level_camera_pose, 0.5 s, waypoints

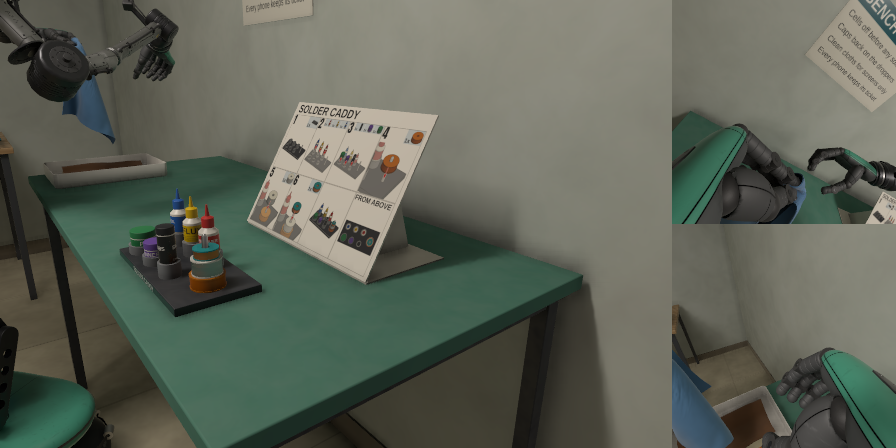R -560 8 1448, -65 73 22, 16 -15 98, 40, tips 14 19 124, 21 74 125, 4 75 125, -13 75 122, -28 77 109. L -773 -72 1504, 77 26 -58, -58 -6 -81, 0, tips 15 -43 124, 23 -51 126, 6 -48 126, -13 -47 122, -27 -49 109. Base. Camera 334, 0 30 95, 100 0 0
R360502612435573522516485598040t500500500i500500500m500500500r500500500l500500500 L307482626577526442442494419000t500500500i500500500m500500500r500500500l500500500 B500500500

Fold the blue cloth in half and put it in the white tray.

R358509613423562518515489598040t500501500 L302482629574553458446509417000t505465481i496521490m499511494
